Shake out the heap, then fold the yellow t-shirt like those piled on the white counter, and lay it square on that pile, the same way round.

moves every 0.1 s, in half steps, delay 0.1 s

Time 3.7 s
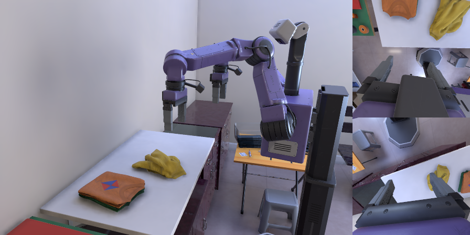C517 R552575552500600500454500411094e611526612 L501579474500600500546500589094e579515504

hold
B502500504
B505500515
B511500531
L498502498 B517501547
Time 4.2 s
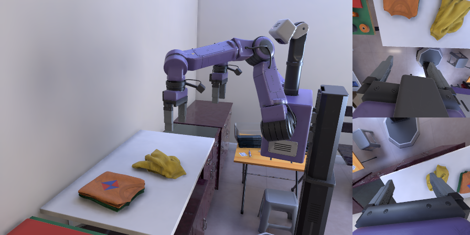C517 R550575550500600500458500409094e606526612 L501578470499600500543501590094e578515503

R496500496 B522501560
L498502496 B525502570
B528502576
L502498496 B529502579
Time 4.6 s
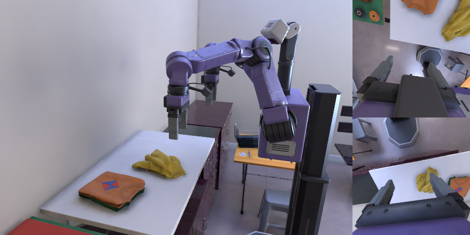C517 R538575537500600500475500403094e582526608 L505579449500600500525500597094e574515496

R500500498 B529502577
B527502575
B524502567
R502500500 B520501556
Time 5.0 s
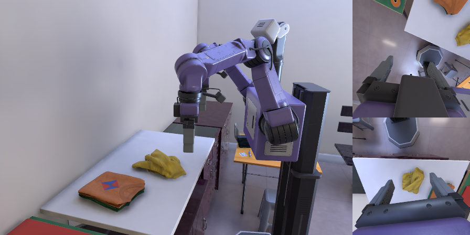C517 R527575519500600500496500400094e556526598 L513579427500600500505500600094e572515487

L502500502 B516501541
L502498504 B510501527
hold
R502498504 L500498506
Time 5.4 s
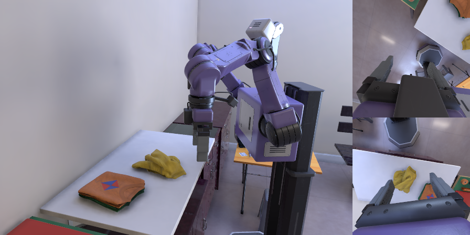C517 R524575512500600500504500400094e545526593 L518579418500600500496500600094e571515483

R502498504 L502498504
hold
hold
hold
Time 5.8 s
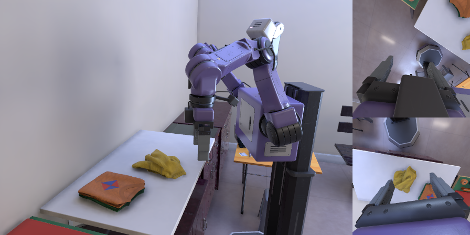C517 R525575512500600500504500400094e546526593 L518579419500600500496500600094e571515484

R500500500
hold
hold
hold
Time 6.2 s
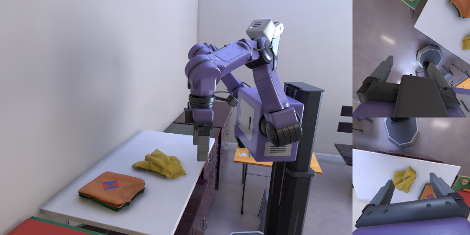C517 R525575512500600500504500400094e546526593 L518579419500600500496500600094e571515484

hold
R470514501500506500500 B500500500
R442528502500514500500
R416542503500520500500
R408548503500520500500
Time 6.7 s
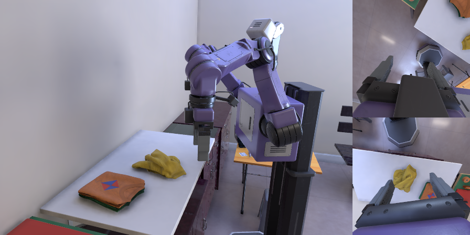C517 R518578513500600500498500400094e543528592 L518579419500600500496500600094e571515484

R410550503500520500500
R416550503500520500500
R422552503500522500500
R424554503500522502500
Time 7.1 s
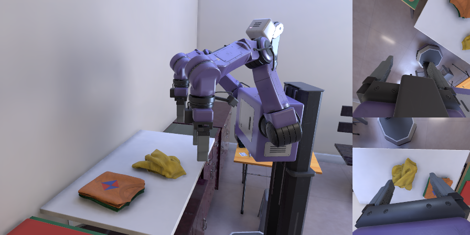C517 R504586513501600500487500401094e538533590 L518579419500600500496500600094e571515484

R428556503500522502500
R432558506500520502491
R438558506500518500500
R442560506500516500491
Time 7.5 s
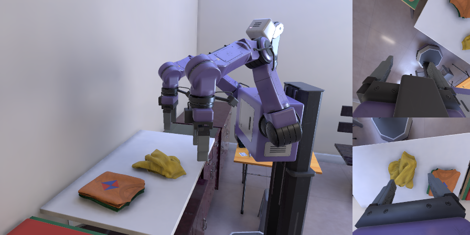C517 R493595514500600500476500403085e534539587 L518579419500600500496500600094e571515484

R446560504500514500500
R446564504500514502491
R450566504500512502500
R452568504500512502491
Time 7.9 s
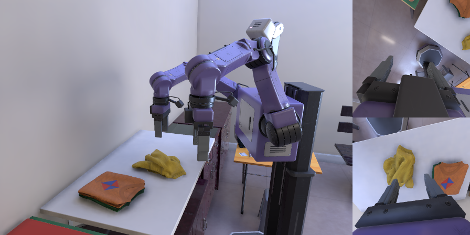C517 R484605514500600500468500405067e530545584 L518579419500600500496500600094e571515484

R454568504500512502500
R456570504500512500491
R460574505500512500500
R462576505500512500491
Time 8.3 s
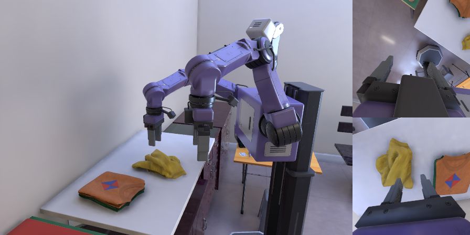C517 R477616515501600500462501407049e527552582 L518579419500600500496500600094e571515484

R466576505500514502500e486540488
R472572505500512502500e488538488
R482554503e492526492
hold
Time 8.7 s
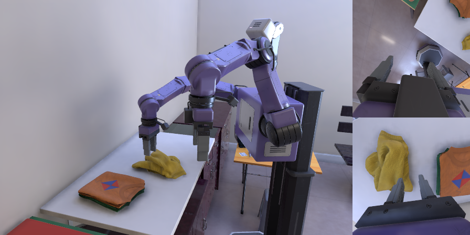C517 R472628516500600501456501410040e525558580 L518579419500600500496500600094e571515484

R496510502498502500500
hold
hold
R500500500500500500500
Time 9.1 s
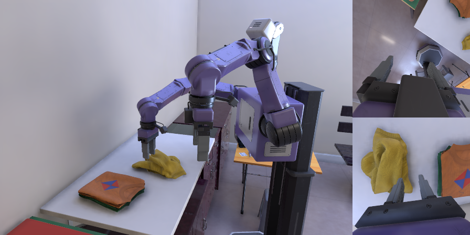C517 R472629516500600500455500411040e524559580 L518579419500600500496500600094e571515484

R500510502500502500500
R498526504500508500500
R498542508500512500496
R496550508500514500500
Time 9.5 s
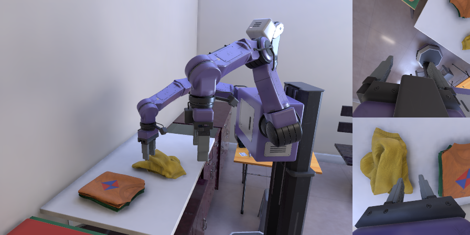C517 R471632517500600500452500412036e524561580 L518579419500600500496500600094e571515484

R498550508500516500500
R498548508500516500500
R500544508500516500496
R500540508500516500500
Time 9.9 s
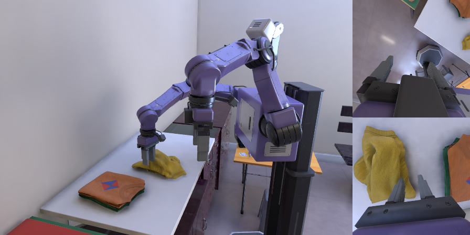C517 R471640518500600500445500416032e523564581 L518579419500600500496500600094e571515484

R500536508500512500500
R502534506500508500500
R502530506
R504528504
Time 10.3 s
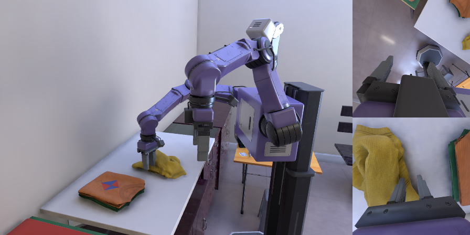C517 R471646519500600500441500420032e522567581 L518579419500600500496500600094e571515484

R504526504
R504524504
R502520504
R504518506
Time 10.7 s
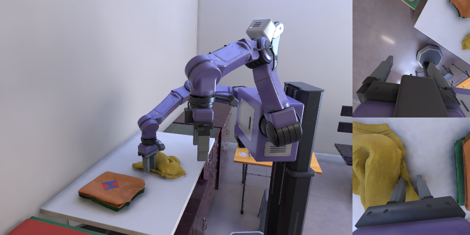C517 R472650519500600500440500420032e521569582 L518579419500600500496500600094e571515484

R504514504
hold
hold
hold
hold
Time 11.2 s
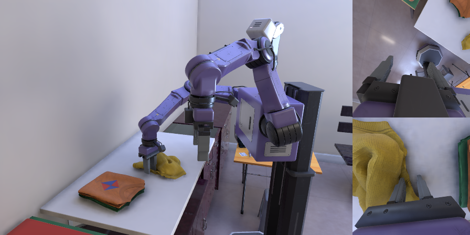C517 R472651520500600500441500420031e521569582 L518579419500600500496500600094e571515484

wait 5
R500504502500500500495
R500504502500500500489
hold
hold
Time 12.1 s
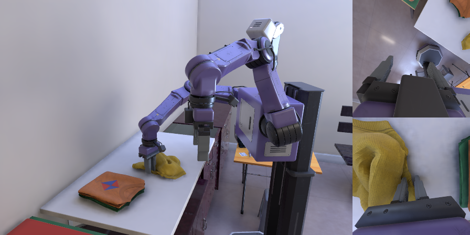C517 R472651520500600500441500420020e521569582 L518579419500600500496500600094e571515484

R498504498500500500495
hold
R500504500500500500495
R500504500
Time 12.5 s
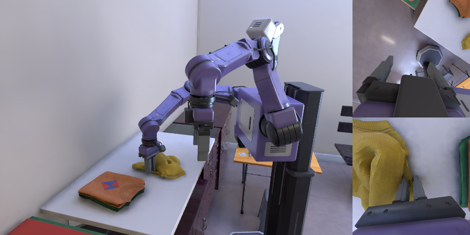C517 R472651520500600501440501420011e521569582 L518579419500600500496500600094e571515484

R500504500498500500497
R498504500498500500495
hold
R498504500500500500505
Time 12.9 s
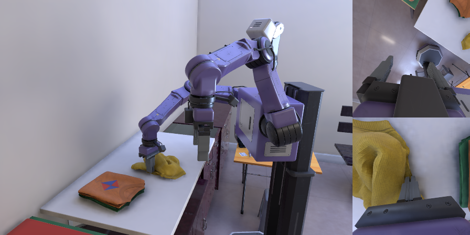C517 R472651520500600500440500420003e521569583 L518579419500600500496500600094e571515484

R500504500500500500495
R500504500
hold
hold
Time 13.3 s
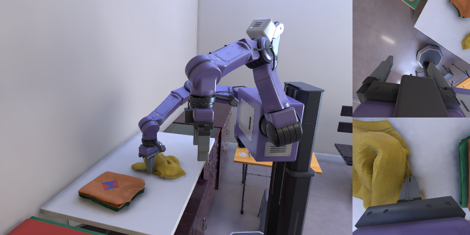C517 R472651520500600500440500420002e521569583 L518579419500600500496500600094e571515484

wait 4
R500494500
R500482500
R502470500
R502460502
R504452502
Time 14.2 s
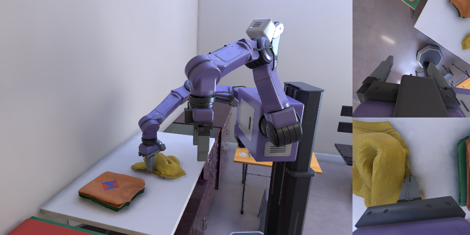C517 R472648520500600500440500420002e522567583 L518579419500600500496500600094e571515484

R506446504500502500500
R508438506500510500500
R510432508500520500500
R512420510500528500500
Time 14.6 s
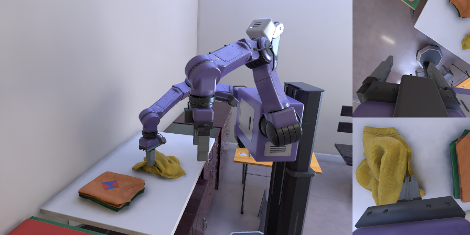C517 R473639521500600500439500421002e523562586 L518579419500600500496500600094e571515484

R516410511500530500500
R517400515500532500500e523436519
R519392517500532500500e527434519
R521386519500532498500
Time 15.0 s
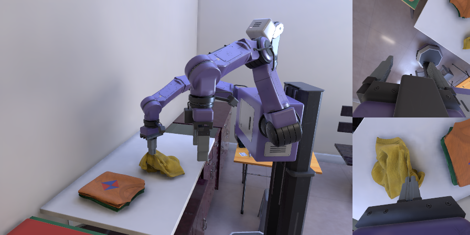C517 R475625523500600500426500432002e526552589 L518579419500600500496500600094e571515484

R525384519500532498500
R525382519500532498500
R527384519500530500500
R525386519500530500500
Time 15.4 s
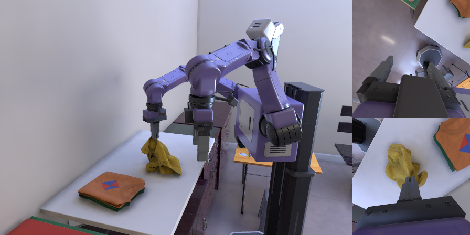C517 R479607526500600500416500446002e531543592 L518579419500600500496500600094e571515484

R527390517500530500500
R525396517502530498500
R525400517502530498500
R525402517502530500500
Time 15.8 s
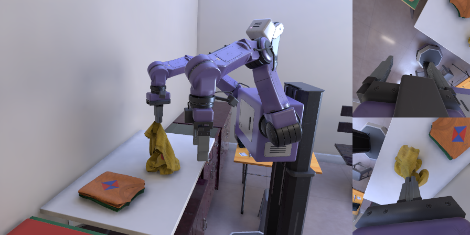C517 R483589528500600500408500461002e536535594 L518579419500600500496500600094e571515484

R525404515500528500500
R525404515500528500500
R525406515500528500500
R527406515500528500500
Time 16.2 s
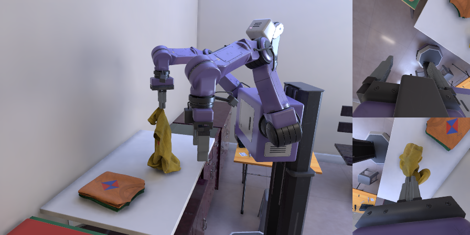C517 R487574531500600500403500476002e542530594 L518579419500600500496500600094e571515484

R528408513500528500500
R528408513500528500500
R530408513500528498500
R530408513500528500500
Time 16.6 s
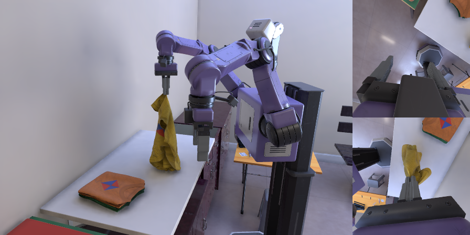C517 R491559533500600500400500491002e547525593 L518579419500600500496500600094e571515484

R532410513500528500500
R532412513500528500500
R532412513500528500500
R532412513500528498500
